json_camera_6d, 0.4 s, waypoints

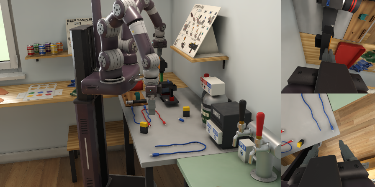R 53 71 1496, 4 95 32, -7 32 -94, 71. L 134 -269 2347, 0 86 51, -99 9 -14, 2. Base. Camera 766, -4 -95 -31
{"right": {"position": [0.053, 0.071, 1.496], "rotation": [0.997, -0.015, -0.077, -0.068, 0.321, -0.945], "gripper": 0.071}, "left": {"position": [0.134, -0.269, 2.347], "rotation": [0.165, 0.498, -0.851, -0.986, 0.087, -0.140], "gripper": 0.002}, "base": [0.000, 0.000, 0.000]}

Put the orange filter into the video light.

{"right": {"position": [0.052, 0.071, 1.496], "rotation": [0.997, -0.016, -0.077, -0.068, 0.321, -0.945], "gripper": 0.071}, "left": {"position": [0.134, -0.268, 2.347], "rotation": [0.165, 0.498, -0.851, -0.986, 0.087, -0.140], "gripper": 0.015}, "base": [0.000, 0.000, 0.000]}
